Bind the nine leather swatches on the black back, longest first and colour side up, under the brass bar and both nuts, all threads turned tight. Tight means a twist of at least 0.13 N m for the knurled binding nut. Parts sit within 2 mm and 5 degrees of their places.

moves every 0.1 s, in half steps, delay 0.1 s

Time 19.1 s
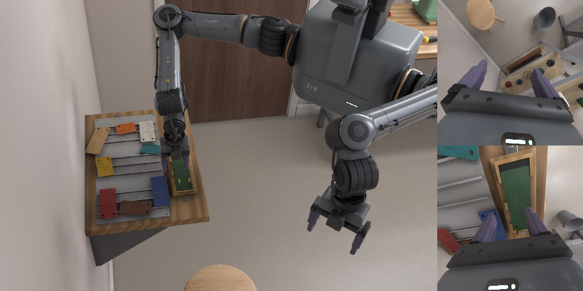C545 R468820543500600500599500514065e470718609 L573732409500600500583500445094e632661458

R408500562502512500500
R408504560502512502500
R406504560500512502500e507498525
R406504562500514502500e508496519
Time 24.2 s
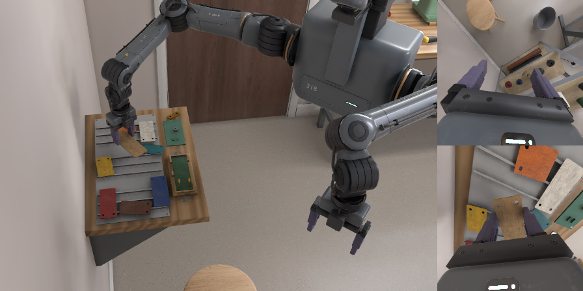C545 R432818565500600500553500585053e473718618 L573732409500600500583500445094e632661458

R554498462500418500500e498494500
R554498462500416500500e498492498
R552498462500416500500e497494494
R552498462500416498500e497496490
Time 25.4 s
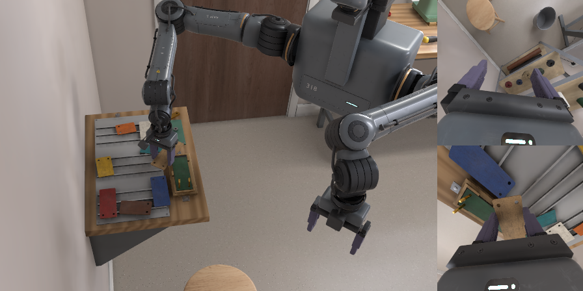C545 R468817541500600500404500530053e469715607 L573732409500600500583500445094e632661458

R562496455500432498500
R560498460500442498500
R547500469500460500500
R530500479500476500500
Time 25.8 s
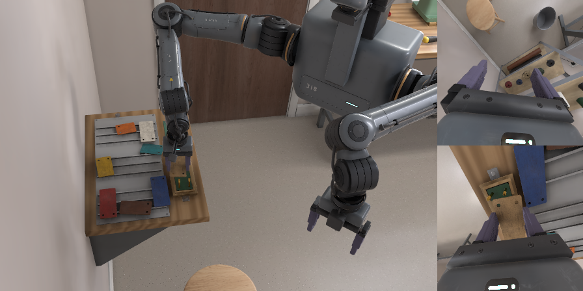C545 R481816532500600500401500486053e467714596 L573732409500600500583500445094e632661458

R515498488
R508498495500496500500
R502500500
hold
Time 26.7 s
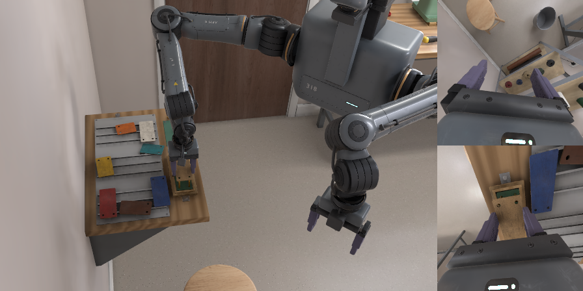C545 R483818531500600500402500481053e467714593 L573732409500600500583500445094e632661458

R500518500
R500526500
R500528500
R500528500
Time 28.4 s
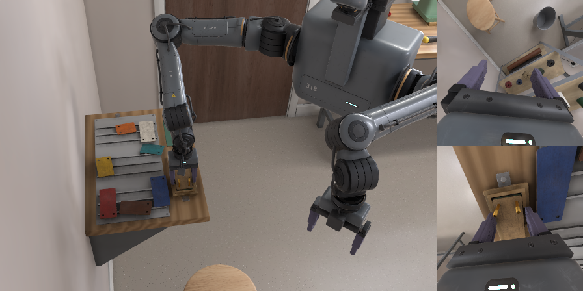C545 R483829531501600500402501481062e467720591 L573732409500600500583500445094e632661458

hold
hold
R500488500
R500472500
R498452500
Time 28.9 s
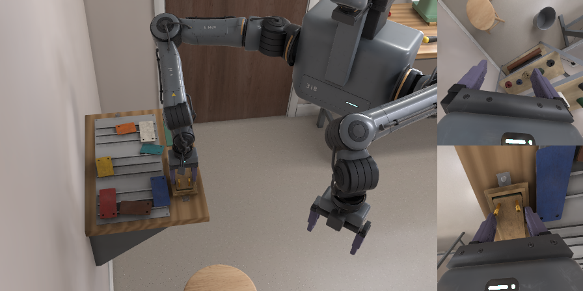C545 R483824531501600500402501481062e467718593 L573732409500600500583500445094e632661458

R496434498500500500503
R481422492
R465424488
R439462478
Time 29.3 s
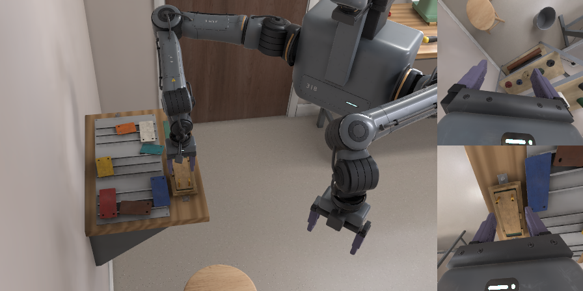C545 R479810530501600499402501481065e468713597 L573732409500600500583500445094e632661458

R425508472502498502500
R435544477e496506462
R456560482e496512464
R473552491
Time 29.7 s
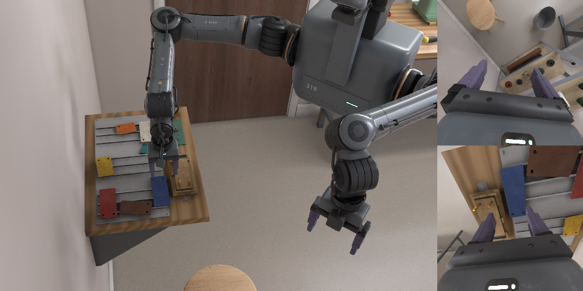C545 R465818524500600501402501480065e467714590 L573732409500600500583500444094e632661458

R485536495
R492518497
R496508498
hold
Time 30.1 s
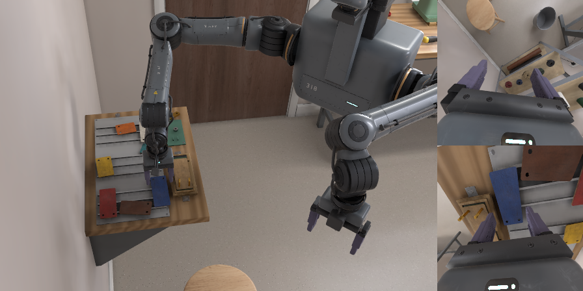C545 R463822524500600500402500480065e467716587 L573732409500600500583500444094e632661457

hold
hold
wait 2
R502512500
R502526500498498500500
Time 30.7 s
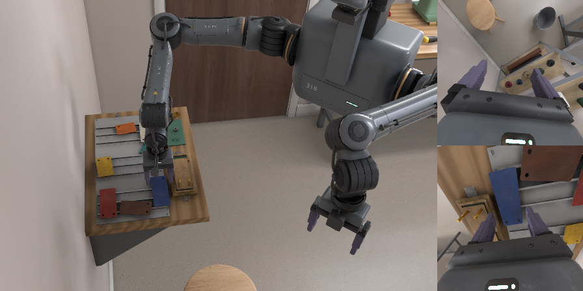C545 R463824524500600500402500480065e467717587 L573732409500600500583500445094e632661457

R500534500
R500534500
R500526500
R500516500
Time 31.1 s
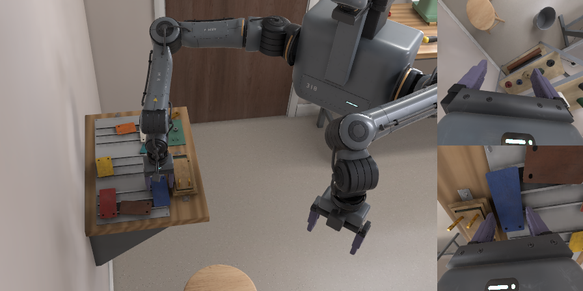C545 R463829524500600500402500479065e467720586 L573732409500600500583500445094e632661457

hold
hold
R500500498500500500485
hold
R500500500
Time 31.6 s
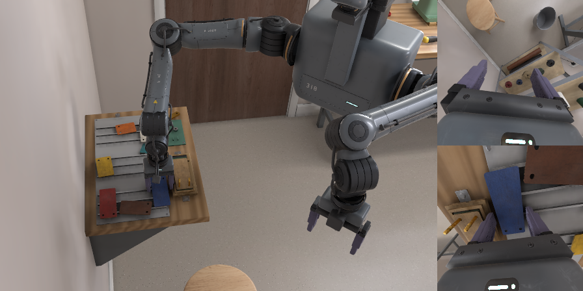C545 R463830524500600500402500479065e467720585 L573732409500600500583500444094e632661457

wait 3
R500500500500500500496
hold
hold
R500484500
R502466500
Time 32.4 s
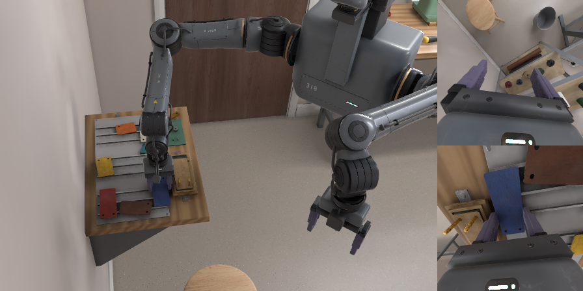C545 R463829524500600500402500479053e467720586 L573732409500600500583500445094e632661457

R506446503500506500500
R513438509500518500500
R517452510500550500500
R519474510500582498500e502492516 Le500500502
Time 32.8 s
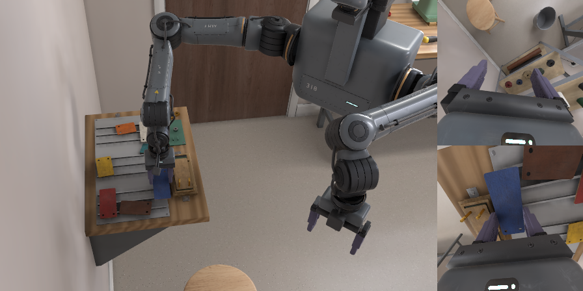C545 R465818525500600499400499490053e467716591 L573732409500600500583500445094e632661457

R521488510500596498500
R519492510502600500500
R519496508502600500500
R517498508500600500500
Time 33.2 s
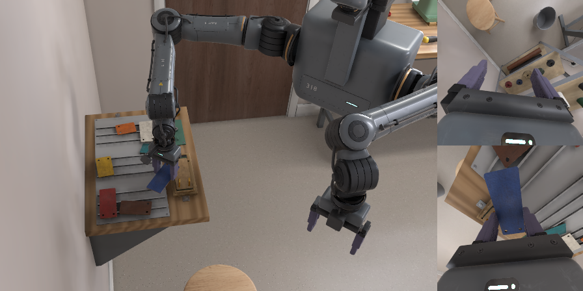C545 R469816527500600500419500559053e467717594 L573732409500600500583500444094e632661458

R517498508500600500500e501504512
R517498508500600500500e501498510
R517500508500600500500
R515502508500600500500
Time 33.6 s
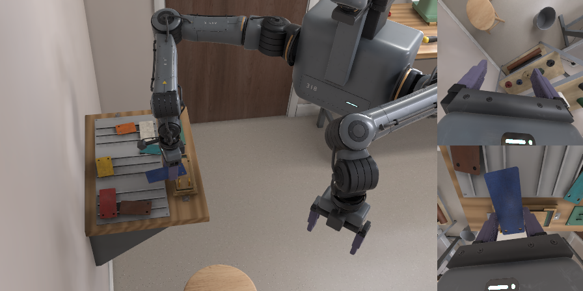C545 R473815529499600499482500598053e467718596 L573732409500600500583500445094e632661458

R517502508500600500500
R517500508500600498500
R519500510500600498500e501502506
R519502510502598500500e500502504
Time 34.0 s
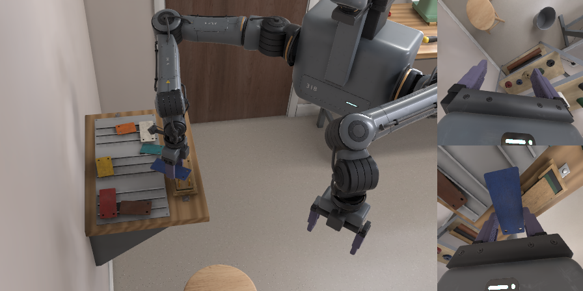C545 R477815531500600500555500584053e468719598 L573732409500600500583500445094e632661458

R519502510502592500500e501504506
R519502510500584500500e501502508
R515500508500562500500
R511500507500540500500
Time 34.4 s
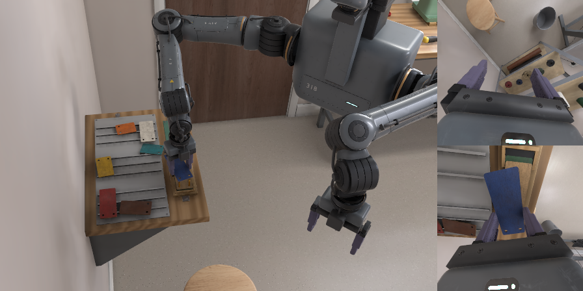C545 R481816533500600500595500532053e468720599 L573732409500600500583500444094e632661458

R506500503500520500500
R504500502500508500500
hold
hold
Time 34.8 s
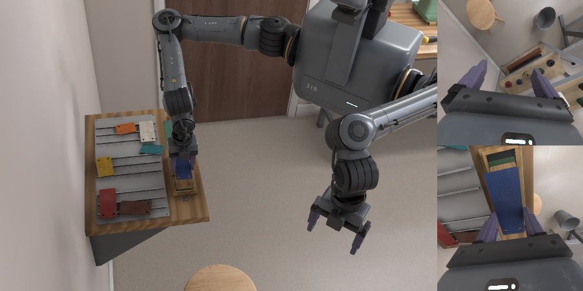C545 R482816534500600500598500519053e468720600 L573732409500600500583500445094e632661458

hold
R500506498
R500510498
R500512500
R498512502
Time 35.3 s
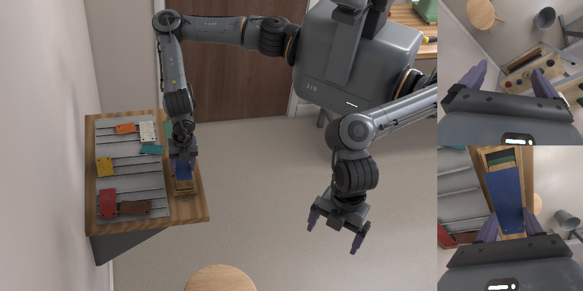C545 R482817533500600500598500519053e468721599 L573732409500600500583500445094e632661458

R500522500
R500534500
R500540500
R500538500
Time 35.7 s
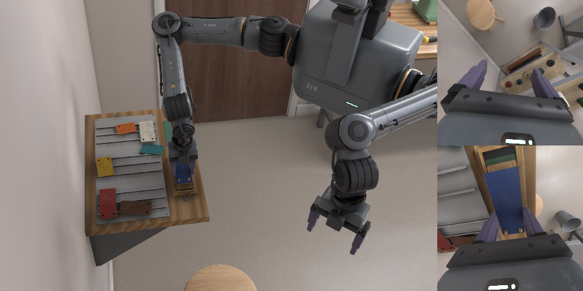C545 R482823534500600500598500519053e468723598 L573732409500600500583500445094e632661458

R500524500
R500510500
hold
hold
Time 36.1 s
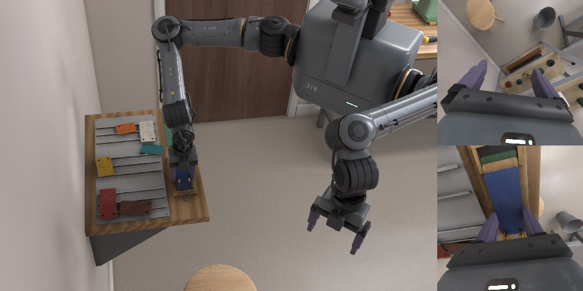C545 R482828534500600500598500519053e468724597 L573732409500600500583500445094e632661458

hold
R500500500500500500510
R500500500500500500509
hold
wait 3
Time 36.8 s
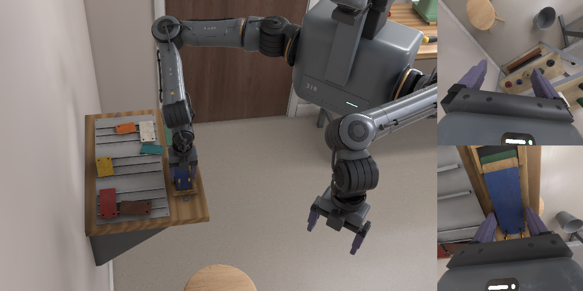C545 R482828534500600500598500519062e468724597 L573732409500600500583500445094e632661458

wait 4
R500484500
R494468499
R465464488
R433468473500500500503
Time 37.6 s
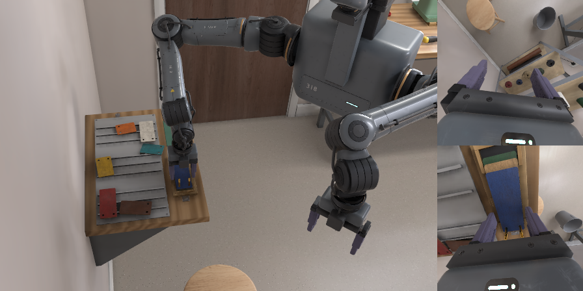C545 R481823533500600500598500519062e468723598 L573732409500600500583500445094e632661458

R408480463e495484468
R395494459
R389500457
R389504457500500502500
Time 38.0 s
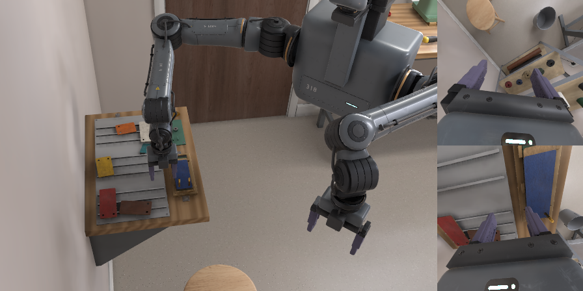C545 R460820525500600500598500519065e467721589 L573732409500600500583500445094e632662458

R389506455
R389506457
R393506461
R404506464e521510397
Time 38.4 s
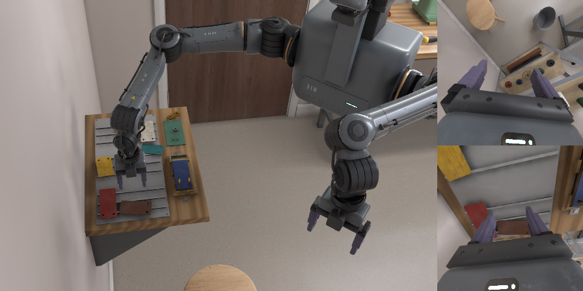C545 R433821514500600500598500519065e469723571 L573732409500600500583500445094e632662458

R431504473e523508411
R456502480
R477504492
R490502497
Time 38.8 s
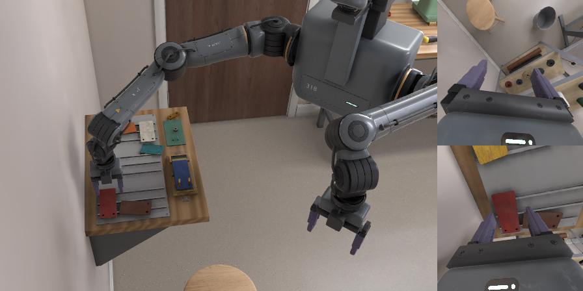C545 R422821510500600500598500519065e473725556 L573732409500600500583500444094e632661458

hold
hold
hold
hold
hold
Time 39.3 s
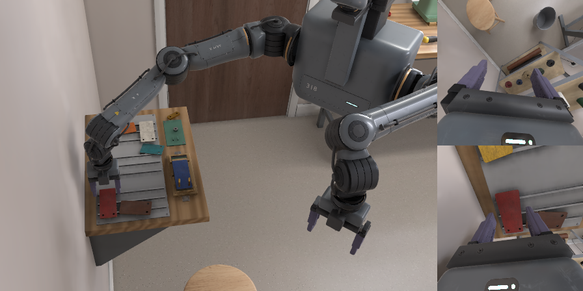C545 R421822510499600500598501519065e474725556 L573732409500600500583500445094e632661458

R500514500
R500526500
R500534500500502498500
R498534500
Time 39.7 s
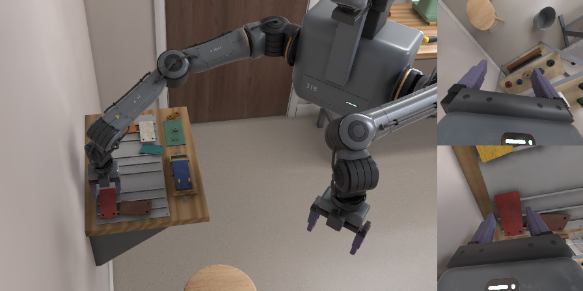C545 R421826510500600500598500519065e475729553 L573732409500600500583500445094e632661458

R500526500
R500516500
hold
R500502500
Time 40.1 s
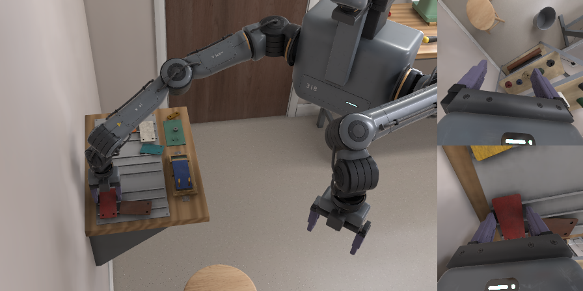C545 R421830510500600500598500518065e477732551 L573732409500600500583500445094e632661458

R500500500500500500485
hold
hold
hold
hold
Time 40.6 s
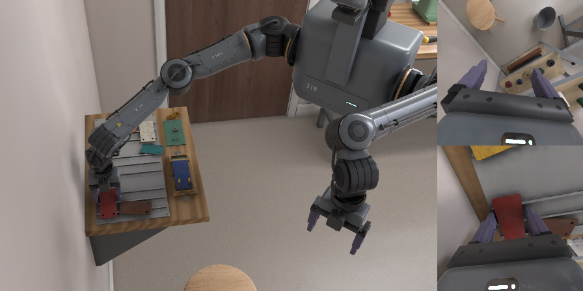C545 R421830510500600500598500518054e477732551 L573732409500600500583500445094e632661458

hold
hold
R500500500500500500496
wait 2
R500486500
R502468502
R511448507
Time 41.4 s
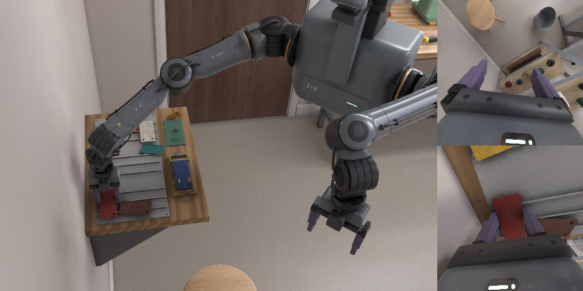C545 R422828510500600500598500518053e475730553 L574732409500600500583500445094e632661458

R530440515
R555452530
R579470540
R593484547
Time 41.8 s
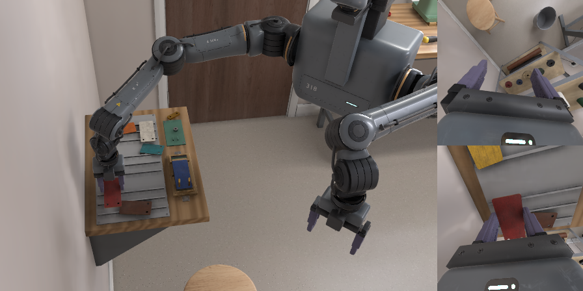C545 R430817515499600500598501518053e468721574 L573732409500600500583500444094e632661458

R600492548
R602498550
R602502552
R602502552e505496564
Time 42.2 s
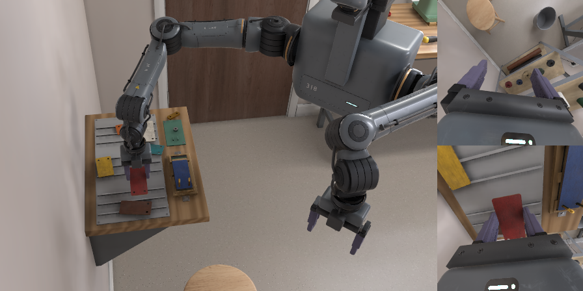C545 R451816526499600500598501518053e467720594 L573732409500600500583500445094e632661458

R602502552e506492554
R598502548e507498546
R589502545
R566500535
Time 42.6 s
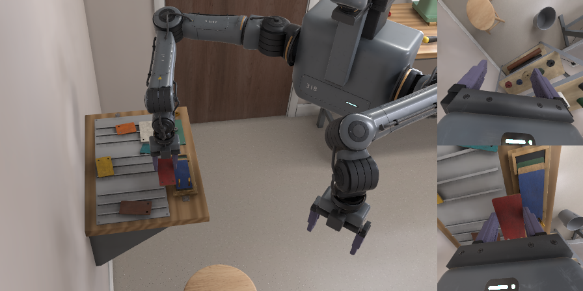C545 R473816537499600500598501518053e469720605 L573732409500600500583500445094e632661458

R540500522
R521502510
R511502505
hold
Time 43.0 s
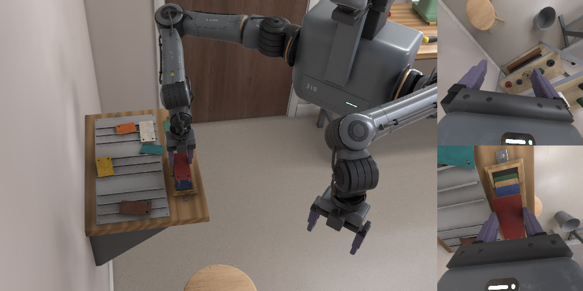C545 R481816541500600500598500518053e470720608 L573732409500600500583500445094e632661458

hold
hold
R500504498
R500508498
R500512500
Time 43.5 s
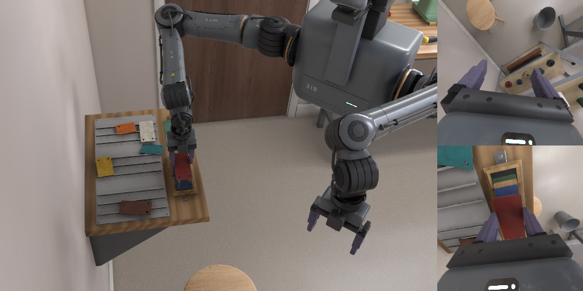C545 R481817541500600500598500518053e469720607 L573732409500600500583500445094e632661458

R500514500
R500522500
R500530500
R500534500
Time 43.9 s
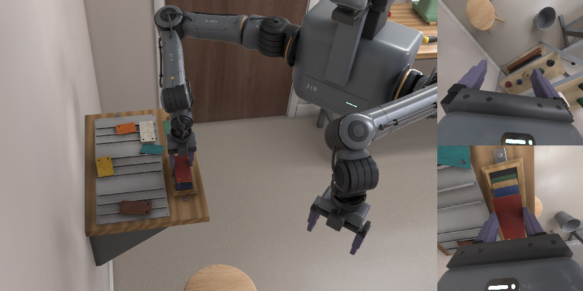C545 R481821541500600500598500518053e469722606 L573732409500600500583500445094e632661458

R500534500
R500522500
R500510500
hold
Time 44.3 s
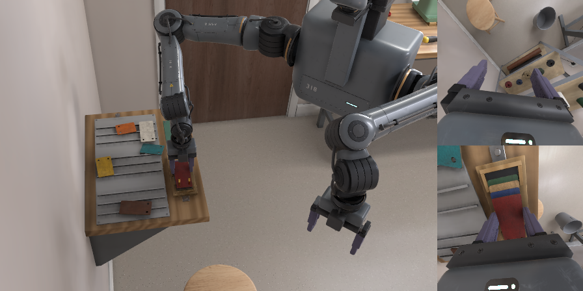C545 R481827541500600500598500518053e469723604 L573732409500600500583500445094e632661458

R500500500
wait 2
R500500500500500500510
R500500500500500500509
hold
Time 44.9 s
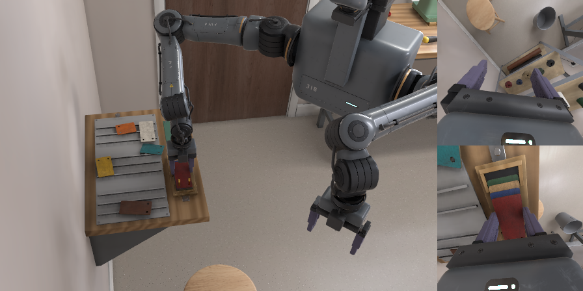C545 R481827541500600500598500518055e469723605 L573732409500600500583500445094e632661458

hold
hold
hold
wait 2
R500486500
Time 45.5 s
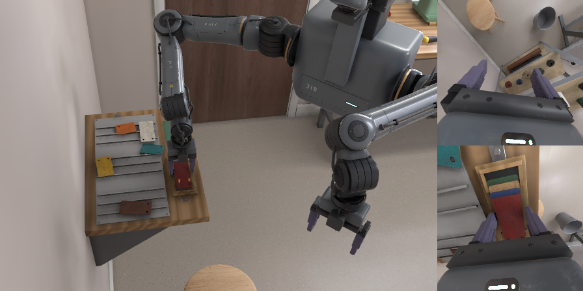C545 R481827541500600500598500518062e469723605 L573732409500600500583500445094e632661458

R496472504
R481468526
R463472552500500500503
R447484574
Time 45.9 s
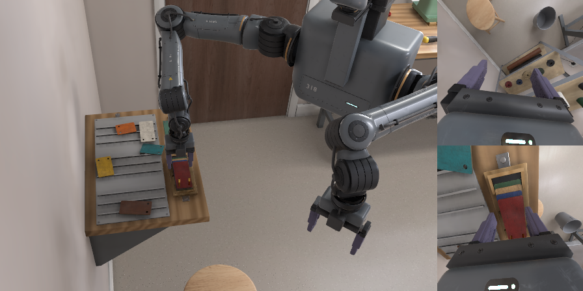C545 R475820549500600500598500518062e471721613 L573732409500600500583500445094e632661458

R438494585
R435502591
R435504591500498500503
R435506591
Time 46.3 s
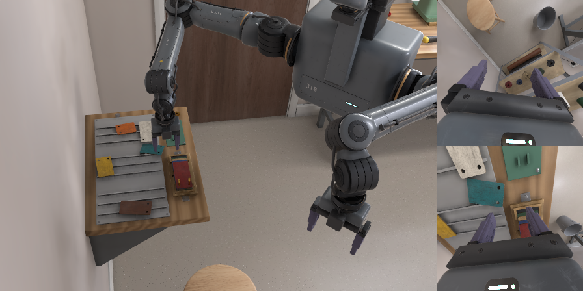C545 R463820566500600500598500519065e479719630 L573732409500600500583500445094e632661458

R435506589
R438504585
R446504576
R461504554
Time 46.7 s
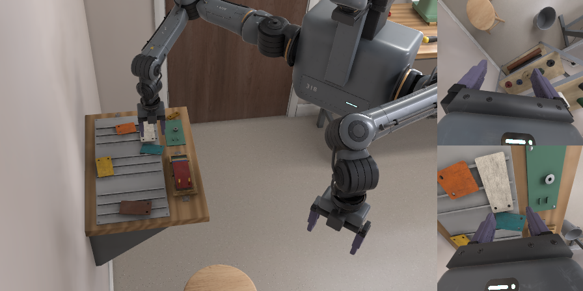C545 R449821584500600500598500519065e484717639 L573732409500600500583500445094e632661458

R475502533
R488500515
R495500507
hold
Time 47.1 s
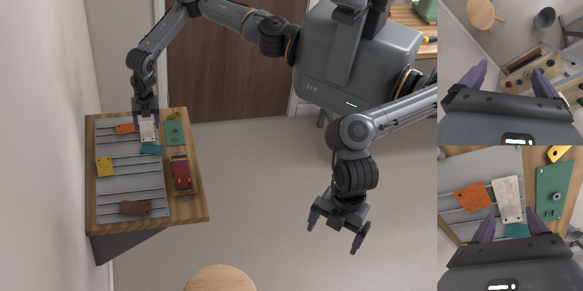C545 R446822589500600500598500519065e485717640 L573732409500600500583500445094e632661458

hold
hold
R500500500
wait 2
R500512500
R500526500
R500534500
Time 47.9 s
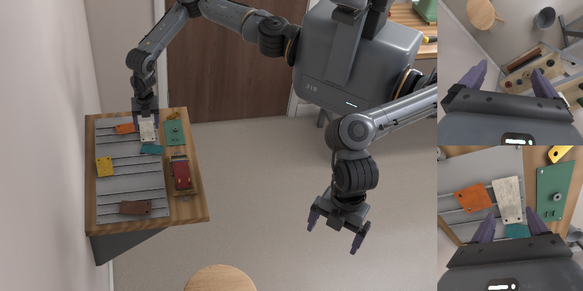C545 R446824589500600500598500519065e485717639 L573732409500600500583500445094e632661458

R500534500
R502526502
R500514500
R498506500
